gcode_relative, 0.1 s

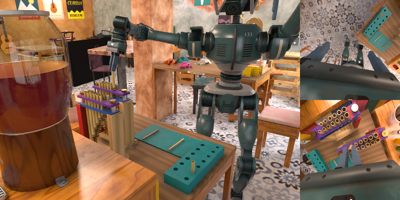R 479 -549 401, 24 -18 -95, -60 -80 0, 11. L 492 162 612, 0 0 -100, 0 -100 0, 110. Base. Camera 1423 -69 615, -90 -28 -34, -29 96 -2

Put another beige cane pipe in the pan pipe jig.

T1 G91 G1 X0.1 Y-0.1 Z-11.7 A0.0 B0.0 C0.0 S8.5
